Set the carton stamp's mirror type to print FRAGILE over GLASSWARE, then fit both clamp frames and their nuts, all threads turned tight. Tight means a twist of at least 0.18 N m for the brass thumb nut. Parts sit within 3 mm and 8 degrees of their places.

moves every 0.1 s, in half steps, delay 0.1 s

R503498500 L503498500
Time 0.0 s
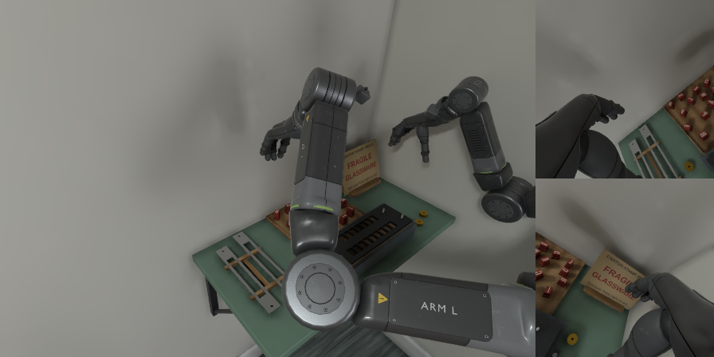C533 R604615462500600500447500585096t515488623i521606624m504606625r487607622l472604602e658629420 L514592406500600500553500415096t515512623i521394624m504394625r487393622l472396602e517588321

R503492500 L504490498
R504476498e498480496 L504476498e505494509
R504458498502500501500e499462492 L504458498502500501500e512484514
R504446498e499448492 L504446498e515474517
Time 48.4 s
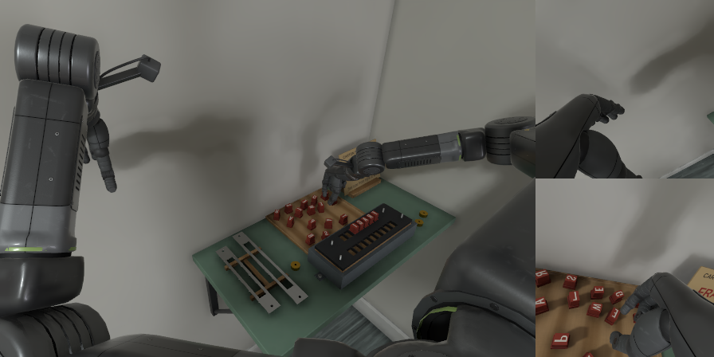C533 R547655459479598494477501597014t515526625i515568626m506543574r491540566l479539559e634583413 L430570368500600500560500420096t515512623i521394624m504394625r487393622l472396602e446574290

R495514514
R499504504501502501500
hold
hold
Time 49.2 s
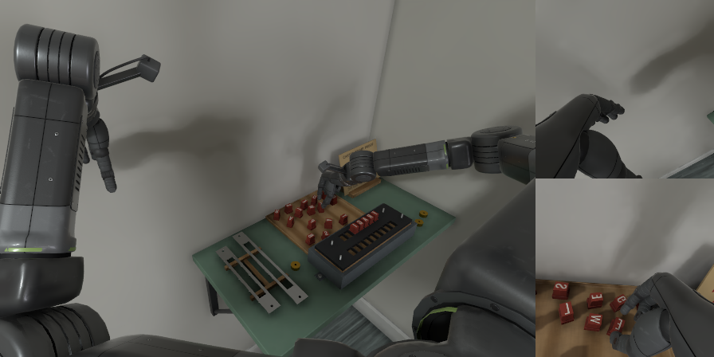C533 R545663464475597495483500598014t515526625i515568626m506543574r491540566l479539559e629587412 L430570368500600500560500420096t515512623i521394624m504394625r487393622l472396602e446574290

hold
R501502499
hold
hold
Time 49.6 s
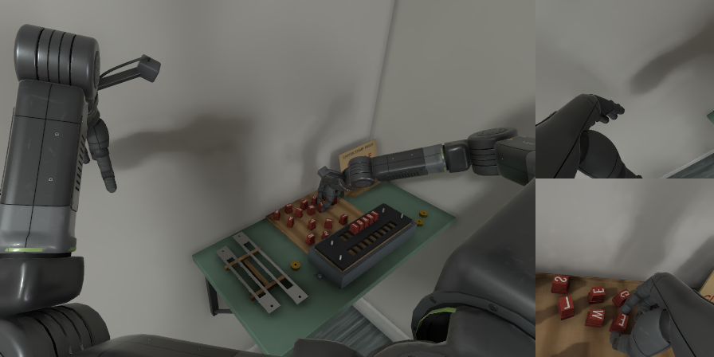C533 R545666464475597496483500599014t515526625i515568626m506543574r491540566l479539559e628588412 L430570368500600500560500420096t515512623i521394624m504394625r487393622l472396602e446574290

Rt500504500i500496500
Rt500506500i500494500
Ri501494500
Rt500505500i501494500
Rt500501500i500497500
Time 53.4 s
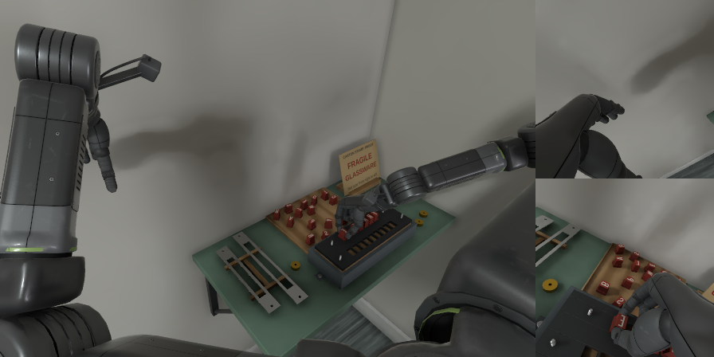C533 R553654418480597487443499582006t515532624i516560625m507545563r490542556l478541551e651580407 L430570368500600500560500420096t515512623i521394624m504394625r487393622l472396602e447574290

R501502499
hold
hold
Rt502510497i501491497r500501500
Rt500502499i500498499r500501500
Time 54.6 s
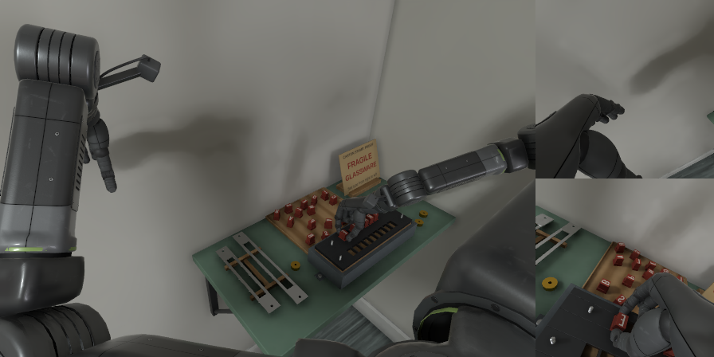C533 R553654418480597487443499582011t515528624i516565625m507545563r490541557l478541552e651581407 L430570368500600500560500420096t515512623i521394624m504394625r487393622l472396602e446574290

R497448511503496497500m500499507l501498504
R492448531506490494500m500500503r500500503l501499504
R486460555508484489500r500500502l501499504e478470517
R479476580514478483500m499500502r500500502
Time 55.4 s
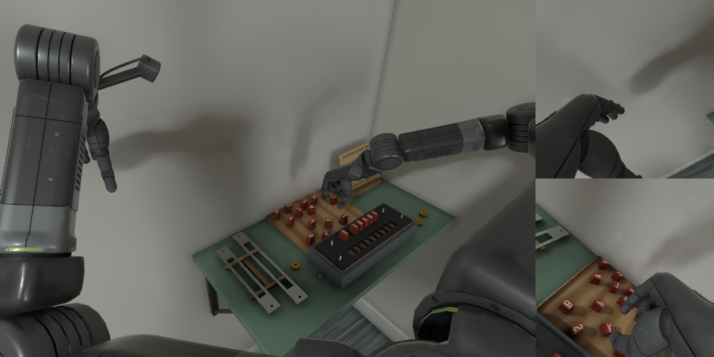C533 R547643441498600497426500567014t515526624i515568626m506543572r490540565l479539559e642573413 L430570368500600500560500420096t515512623i521394624m504394625r487393622l472396602e447574290

R477540599524470484500e427506518
R478558595525472485500m500501501
R479566585522474488500m500501501
R486558558517482491500
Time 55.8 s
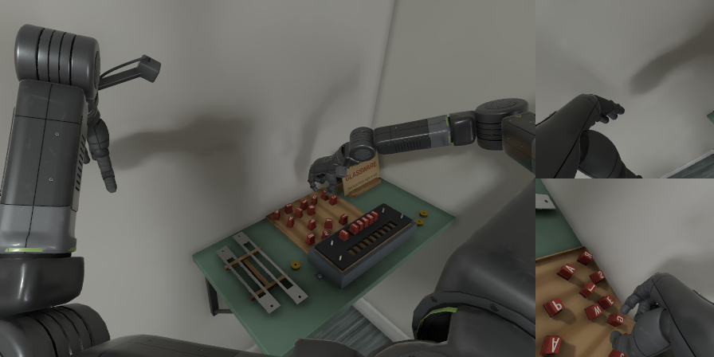C533 R542651463508599514413500550014t515526624i515568626m506543574r490540566l479539560e627574416 L430570368500600500560500420096t515512623i521394624m504394625r487393622l472396602e446574290

R492536534513488496500
R499516513
R503504503
hold
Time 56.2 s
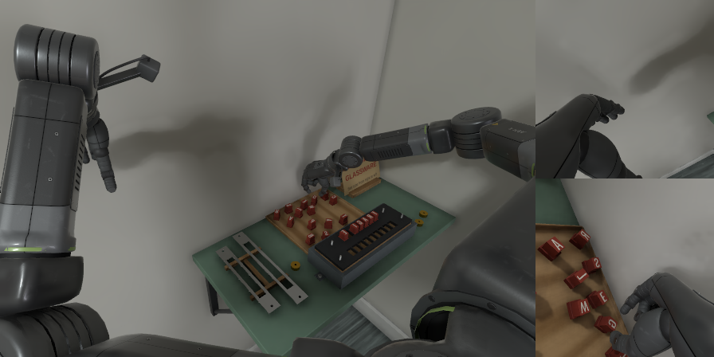C533 R540660473511597523409500541014t515526624i515568626m506544574r490540566l479539560e618579416 L430570368500600500560500420096t515512623i521394624m504394625r487393622l472396602e446574290

R501498499
R499502499t500502500i500497500
R499512499t500504499i501495499l500500499
R501522499t500502500i500498500l501500500
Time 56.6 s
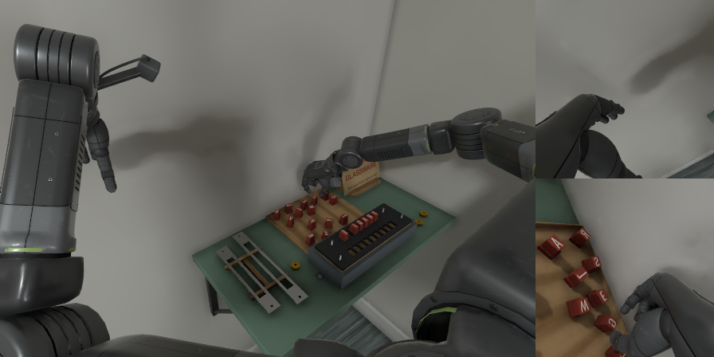C533 R540660473510597524409500541014t515527624i515568626m506544574r490540566l479539560e618579416 L430570368500600500560500420096t515512623i521394624m504394625r487393622l472396602e446574290

R503526500t500504499i500496499
R501524499t500499500i500501500
hold
Rt500498501
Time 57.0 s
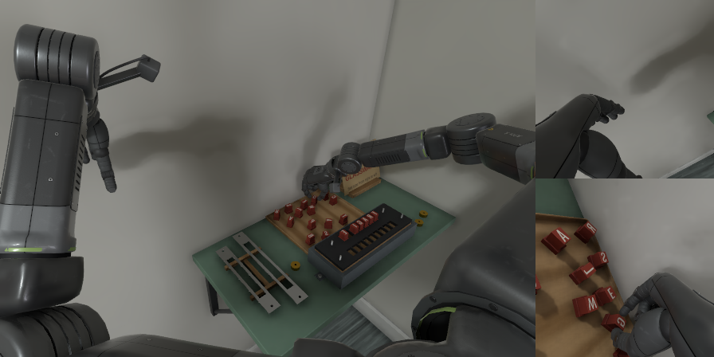C533 R540665473510597524409500541008t515530624i515564625m506544574r490540566l479539560e616582416 L430570368500600500560500420096t515512623i521394624m504394625r487393622l472396602e446574290

R501498499
Ri499500500
Rt500503500i499499500
Rt500506500i500497500
Ri500496500
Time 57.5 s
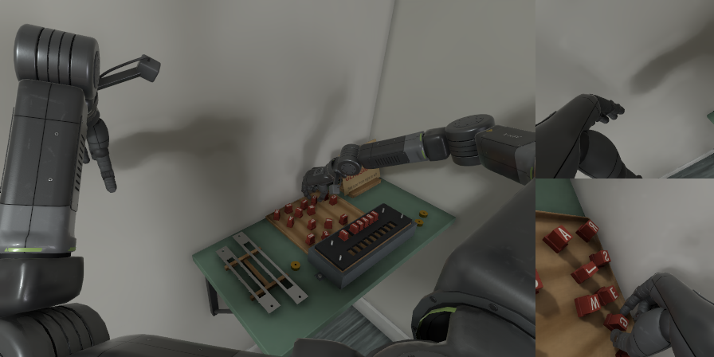C533 R540666473510597524409500541010t515529624i515565625m506544574r490540566l479539560e616583415 L430570368500600500560500420096t515512623i521394624m504394625r487393622l472396602e446574290

Rt500505500
Rt500505500i500496500
Rt500501500i500499500
R501494499t500505498i501495498m500500499r500500499l500500499
R501484499t501510496i502490496m500500497r500500497l500500498
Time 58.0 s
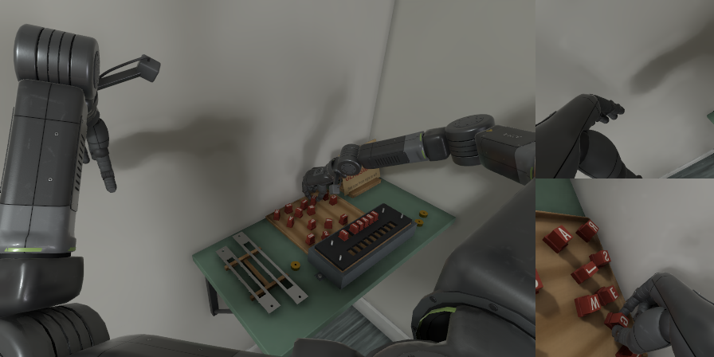C533 R540666473510597524409500541004t515534625i515562626m506544574r490540566l479539560e616583415 L430570368500600500560500420096t515512623i521394624m504394625r487393622l472396602e446574290

R501468499t501514495i502487495l500500497
R504444496500504500500i502488496m500500497r500500497
R510426490499510499500m500500497r500500497l501500497e526456508
R524414478496528499500m500500497
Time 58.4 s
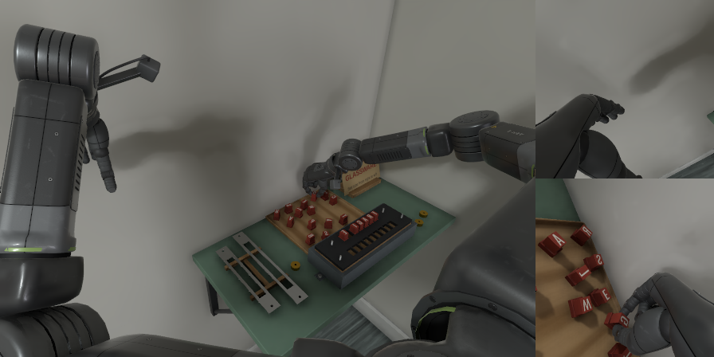C533 R540660473511597524409500542002t515535624i516560624m506544572r491540563l479539557e618580416 L430570368500600500560500420096t515512623i521394624m504394625r487393622l472396602e446574290

R540414464494548497500m500500497r500500497l501501498
R558432451493570499500m500500497r500500497l500500498
R572454442493586499500
R582476438492596500500t502512496m500500497r499501497l500500498e530492495
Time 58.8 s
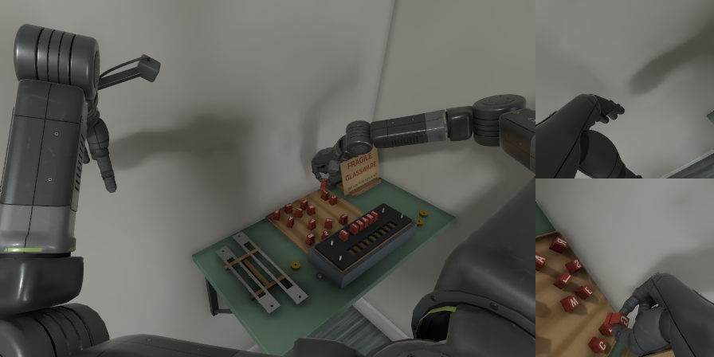C533 R548644466518597515427503569002t515535624i516560625m506544568r491540560l480540554e628571416 L430570368500600500560500420096t515512623i521394624m504394625r487393622l472396602e446574290

R584490436490598502500e524496495
R584498436490598502500m500500497e518502495
R585500435489598503500r500501499l500501499e520506494
R588500435490596504500e528506491
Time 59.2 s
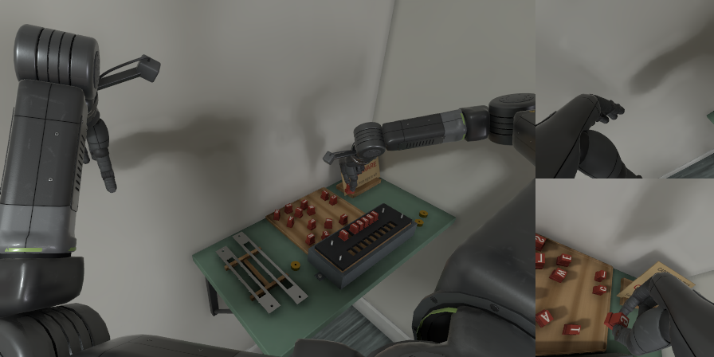C533 R565640453519598495488507599002t515535624i516560625m506544565r490541557l479540552e635570415 L430570368500600500560500420096t515512623i521394624m504394625r487393622l472396602e446574290

R589500433492596506500e534506488
R586504433494592506500m500501499r500501499l500501499e539508485
R578510439494584506500e541508484
R560528452496566504500e529512487
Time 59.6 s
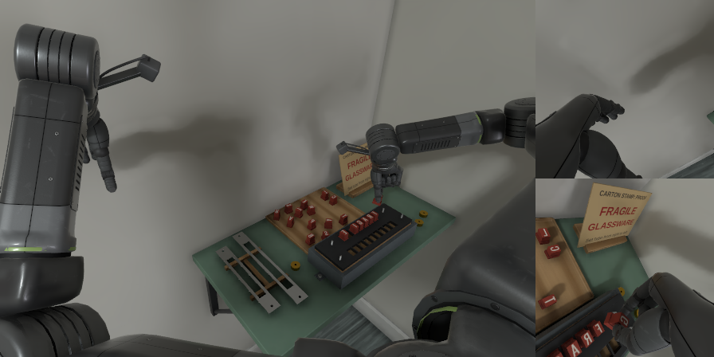C533 R583640439505598482553513584002t515535624i516560625m506544563r490541557l479541551e643571412 L430570368500600500560500420096t515512623i521394624m504394625r487393622l472396602e446574290

R540542467497544503500
R521542481496522501500
R508532491497508500500
R500516497
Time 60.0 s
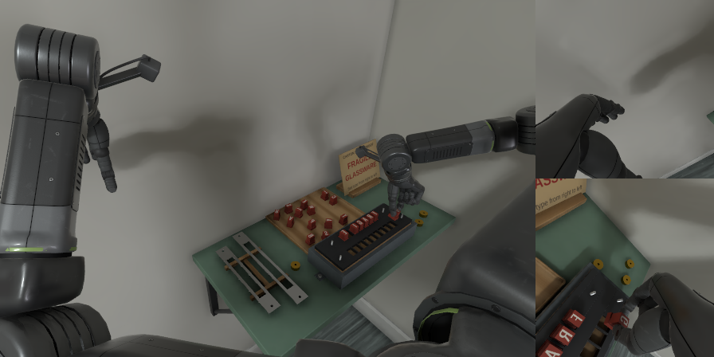C533 R592648432496598480578516561002t515535624i516560625m506545563r490542556l478541551e647574410 L430570368500600500560500420096t515512623i521394624m504394625r487393622l472396602e446574290

R500504497500500500500
hold
hold
R500498497
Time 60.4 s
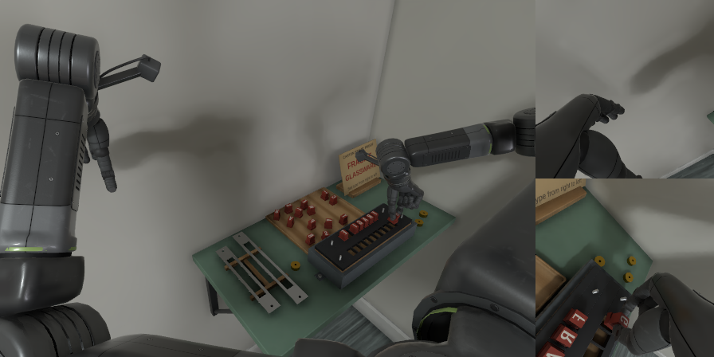C533 R592650432496598479578516560002t515535624i516560625m506545563r490542556l478541551e647575410 L430570368500600500560500420096t515512623i521394624m504394625r487393622l472396602e446574290

R500502497500502497500
R499508496500504497500
R499510496500504497500
R503506494
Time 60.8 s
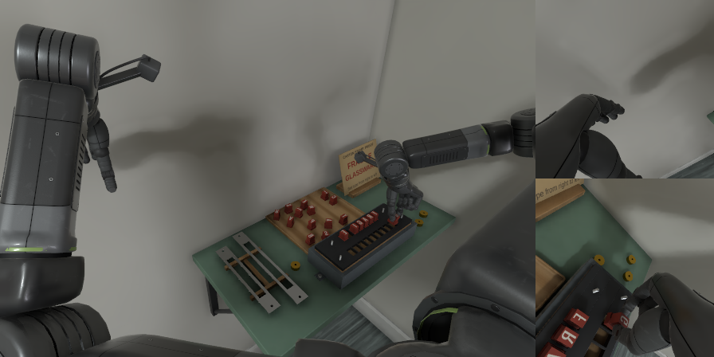C533 R591651431496598479580515559002t515535624i516560625m506545563r490542556l478541551e646575410 L430570368500600500560500420096t515512623i521394624m504394625r487393622l472396602e446574290

R507502496500500497500
R503502497500500486500
R491504497501500470500
R487506499499500463500
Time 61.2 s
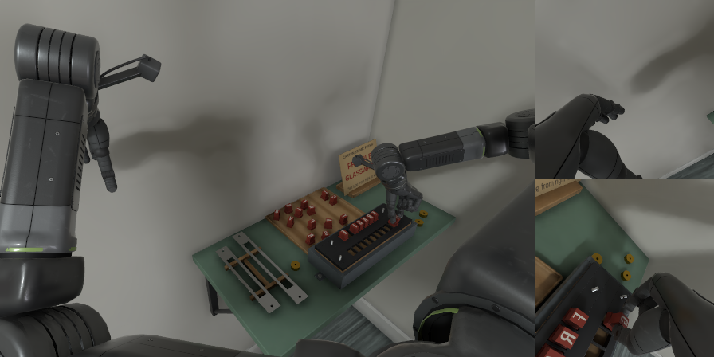C533 R592652431503598479581510558003t516535624i516560625m506545563r490542556l478541551e644576411 L430570368500600500560500420096t515512623i521394624m504394625r487393622l472396602e446574290

R490508499501500476500
R496508499
R500508497
R503504497500500500500
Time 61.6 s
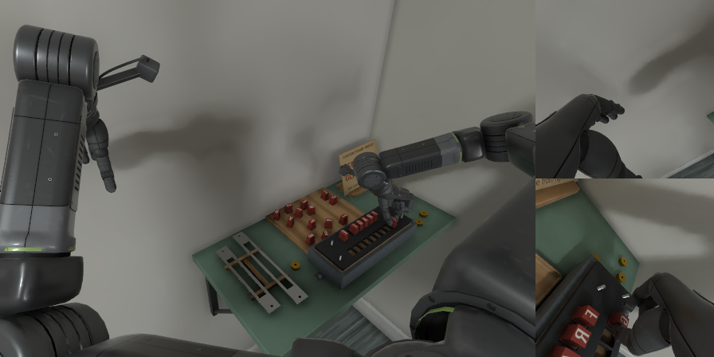C533 R590654431518596479581498558002t516535624i516560625m506545563r490542556l478541551e634580414 L430571368500600500560500420096t515512623i521394624m504394625r487393622l472396602e446574290

hold
hold
hold
Rt502508498i501493498r500501500
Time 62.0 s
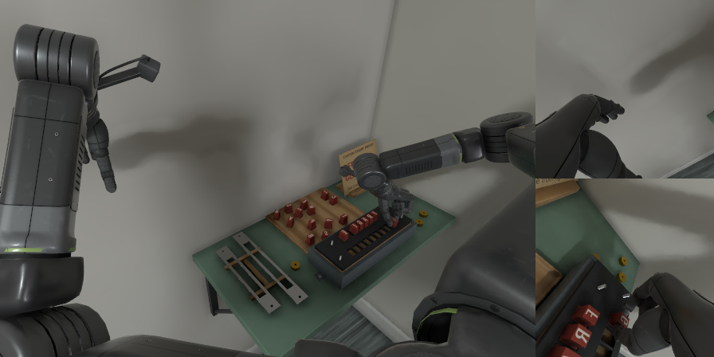C533 R590655431518596479581498558002t516535624i516560625m506545563r490542556l478541551e633580414 L430570368500600500560500420096t515512623i521394624m504394625r487393622l472396602e446574290

Rt500502500i500498500r500501500
Rt500499500i500501500r500499500
Rt500499500i500501500r500499500
Rt500498500i500502500
R500496500t500497500i500502500
R500490500t500496500i500504500
R499482499t500495500m500500502r500500501l500499501e500486503
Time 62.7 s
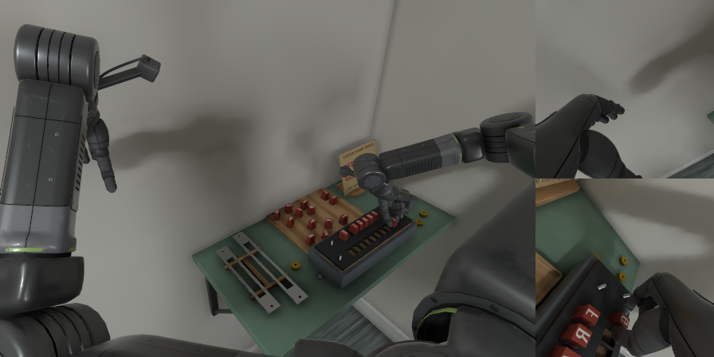C533 R590655431518596479581498558007t515533624i516563625m506545563r490542556l478541551e633580414 L430570368500600500560500420096t515512623i521394624m504394625r487393622l472396602e446574290

R496462499501498501500t500496500m500499505r500499504l501497503e499468507
R487446502501492501500t500497500i499501500m500500506l500498505e495450511
R468448508504482504500i499501500m500500506r500499507e483454512
R444462512507468507500m500501504l500500502e473470510
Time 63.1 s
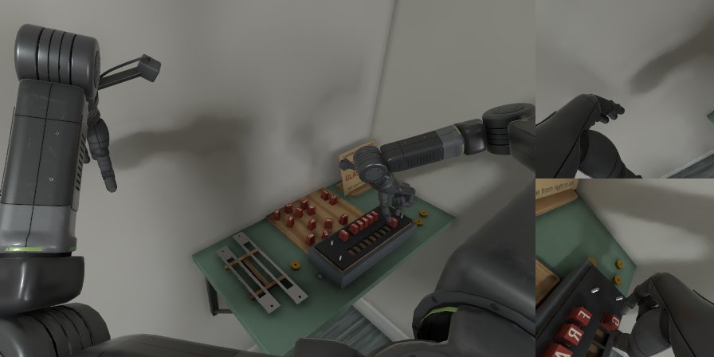C533 R589648431517596480580498560013t515528624i516566625m506544567r491541559l479539554e633574415 L430570368500600500560500420096t515512623i521394624m504394625r487393622l472396602e446574290

R420480520509454511500t500499500m500500502l500501503e463486509
R403498526510446515500m500500502r500500502e459496508
R397518529510442518500r500500502e459506505
R399538527509442520500m500500502l501500502e463524501
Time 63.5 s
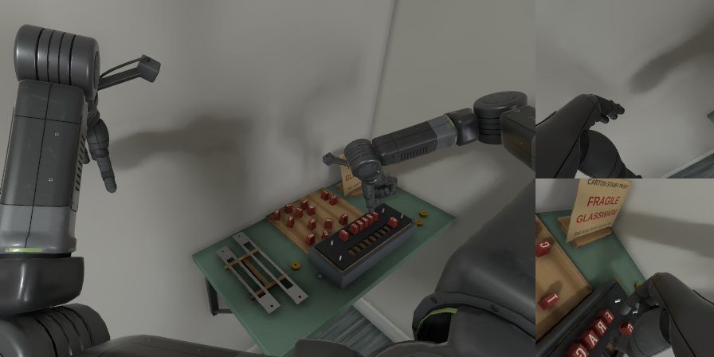C533 R573644436514599491558499581014t515527624i515567625m507545571r491540564l478540557e626570417 L430570368500600500560500420096t515512623i521394624m504394625r487393622l472396602e446574290

R406558526507446518500l501499502
R416568524506450517500
R441556515502464513500m500499501
R463536509502476510500
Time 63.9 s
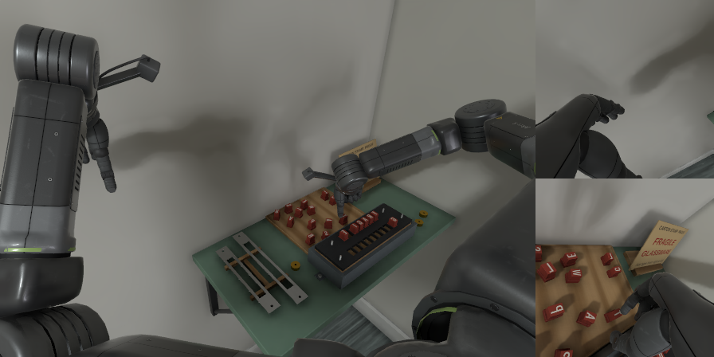C533 R553655442504600499522500597014t515527624i515567625m507545572r491540566l479539560e618576417 L430570368500600500560500420096t515512623i521394624m504394625r487393622l472396602e446574290

R485516505m500499501
Rm500500501
hold
hold
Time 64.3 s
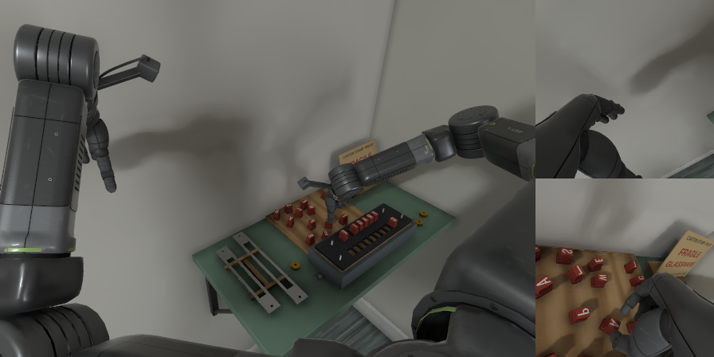C533 R547660444500600500512500599014t515527624i515567625m507544574r491540566l479539560e617578416 L430570368500600500560500420096t515512623i521394624m504394625r487393622l472396602e446574290

R501512501t500502500i500499500
R501524501t500503500i500498500
R501528499t501508499i501494499m500500498r499500498l500500498
R501522499t499500500i500501500m499500500r499500500l500500499
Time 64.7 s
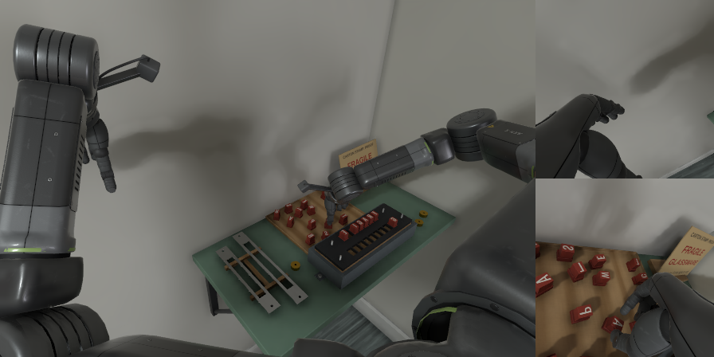C533 R547663444500600500512500599011t515529624i515566625m507544574r491540566l479539560e616580416 L430570368500600500560500420096t515512623i521394624m504394625r487393622l472396602e446574290

R501514499t500504499i500496499m499500500r500500499
Rt499497501i499502501m500500502r500500501l500500501
R501498499m500500501
hold
Rt500502500i500498500
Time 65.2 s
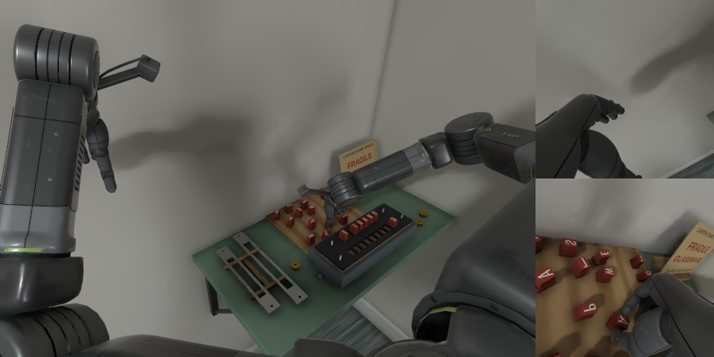C533 R547666444500600500512500599011t515529625i515566625m506544574r490540566l479539560e615582416 L430570368500600500560500420096t515512623i521394624m504394625r487393622l472396602e446574290

Rt500506500i500495500
hold
Rt500505500i500495500
Ri501494500
R501496499t501505498i501494498m500500499
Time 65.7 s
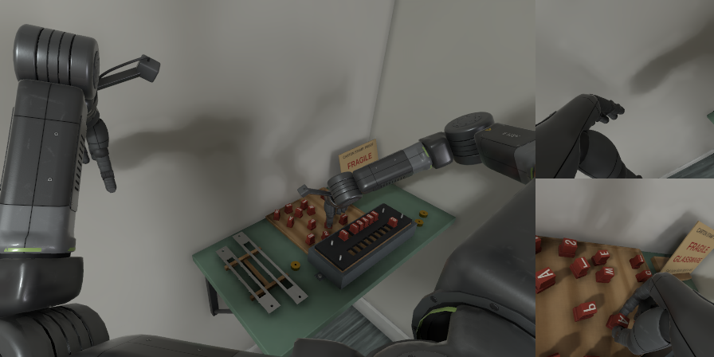C533 R547666444500600500512500599004t515534625i515561626m506544574r490540566l479539560e615582416 L430570368500600500560500420096t515512623i521394624m504394625r487393622l472396602e446574290

R501492499t501511496i502490496m500500497r500501498l500500498
R501478499t502516494i502487494r500500497l501500497e501484504
R503458500i502487495m500500497e507472507
R506430497500492500500m500500497r500500497l501501497
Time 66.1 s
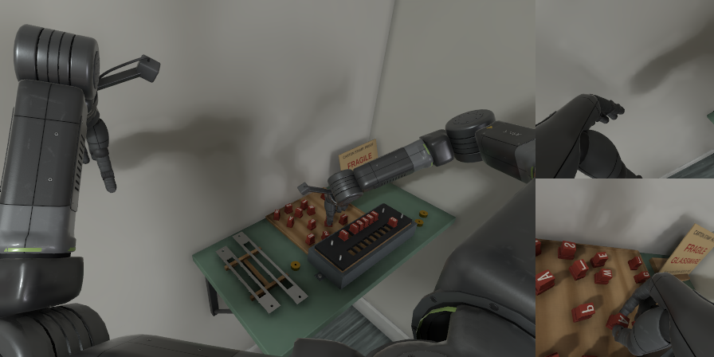C533 R547663444500600501512499599002t515535624i516560625m506544572r490540564l479539557e616581416 L430570368500600500560500420096t515512623i521394624m504394625r487393622l472396602e446574290

R511412491500480500500t501513496m500500497r500500497
R524408487503456497500m500500497l501500498
R536422479504434496500m500500497r500500497l500500498e597448491
R548448474507414498500e617456476
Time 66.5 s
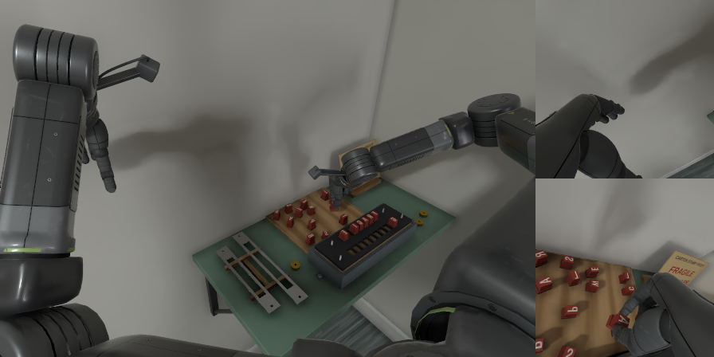C533 R551646442501600502489498599002t515535624i516560625m506544568r490540561l479540555e625572417 L430570368500600500560500420096t515512623i521394624m504394625r487393622l472396602e446574290

R552472469507404498500m500500497r500501497l500500498e624466464
R553490468508402500500
R552496469507404501500m500500497r500501498l500501498
R542500477506424503500e570480462
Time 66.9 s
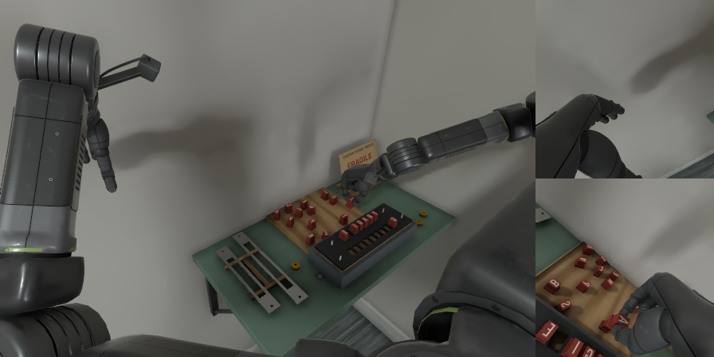C533 R561641436499600508429494570002t515535624i516560625m506544565r490541558l479540553e650564410 L430570368500600500560500420096t515512623i521394624m504394625r487393622l472396602e446574290

R529500484504446504500e541482475
R521500487503458503500m500501498r499501499l500501499e522486485
R521500487501460501500
R522498488501460501500
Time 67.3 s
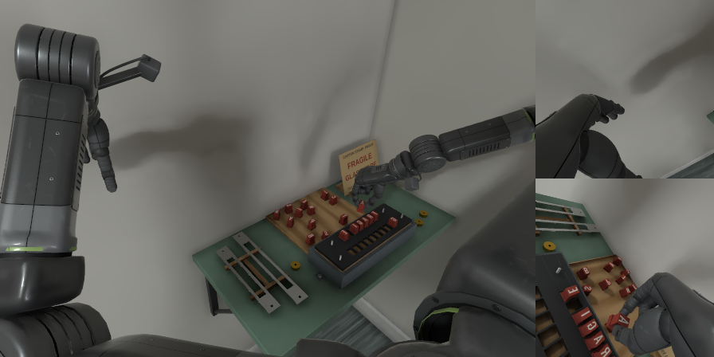C533 R567641433493599510407490536002t515535624i516560625m506545563r490542556l478541551e661561404 L430570368500600500560500420096t515512623i521394624m504394625r487393622l472396602e447574290

R522498488504462501500r500502499
R520498488503464503500e515502487
R520498488501466501500e517514486
R518498487501466501500e515520487 Le500502500
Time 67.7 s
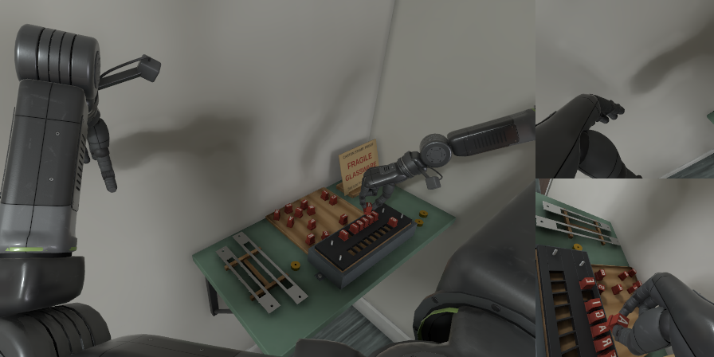C533 R571641431489599509401488511003t515535624i516560625m506545562r490543556l478542551e664559401 L430570368500600500560500420096t515512623i521394624m504394625r487393622l472396602e447574290

R518498487503464503500e514520486
R520498488503462503500e508516491
R528500485501448504500e503518494
R535502481503432506500e497520500
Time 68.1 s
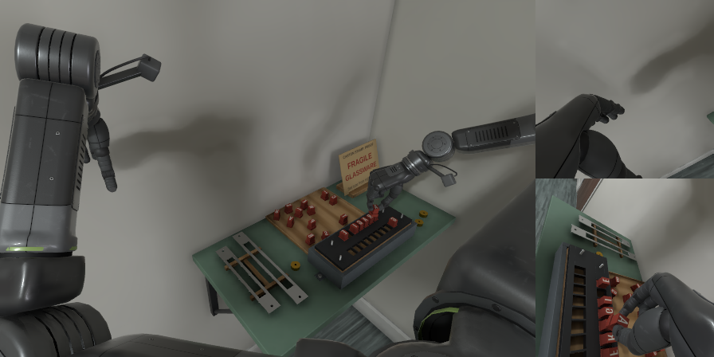C533 R576641429486599508402487484003t515535624i516560625m506545562r490543555l478542551e667563399 L430570368500600500560500420096t515512623i521394624m504394625r487393622l472396602e447574290

R535512478502432507500e489514509
R528532482500444506500
R518542490501462504500
R508538494501480501500
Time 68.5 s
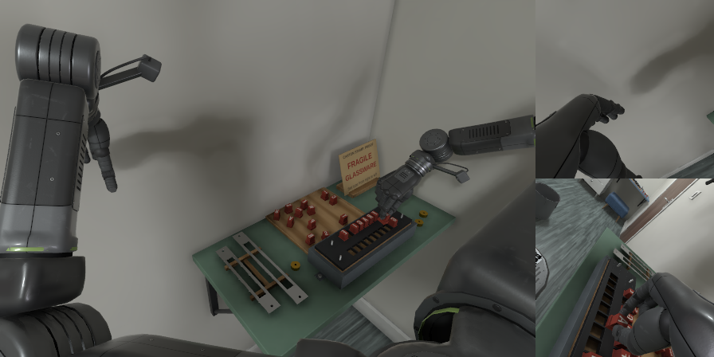C533 R582646425479598500419483444003t515535624i516560625m506545562r490543555l478542551e665566400 L430570368500600500560500420096t515512623i521394624m504394625r487393622l472396602e447574290

R503524497
R500510497
hold
hold
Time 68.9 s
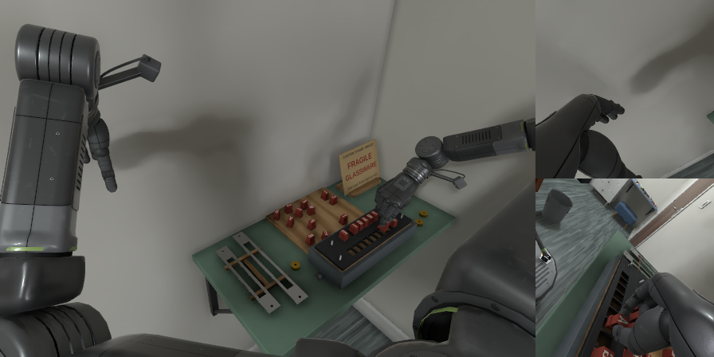C533 R583650425479598500422483440003t515535624i516560625m506545562r490543555l478542551e662568402 L430570368500600500560500420096t515512623i521394624m504394625r487393622l472396602e447574290

R501500499499502501500
R501504499500504506500
R504508499500504508500
R506506497499504507500
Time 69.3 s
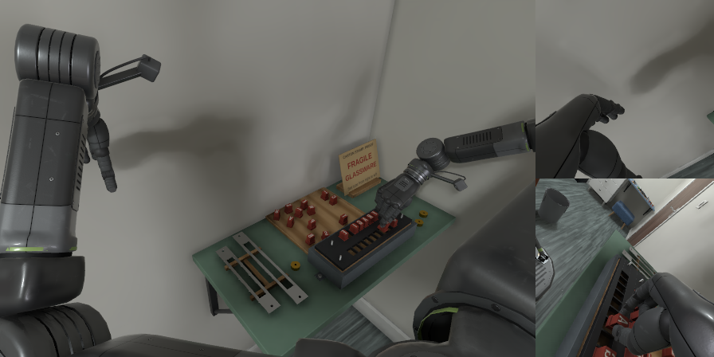C533 R583651425477597500422481441003t515535624i516560625m506545562r490543555l478542551e663569402 L430570368500600500560500420096t515512623i521394624m504394625r487393622l472396602e447574290

R507502498
R501500499500500492500
R491502497501500473500t502514496
R486504497502500463500
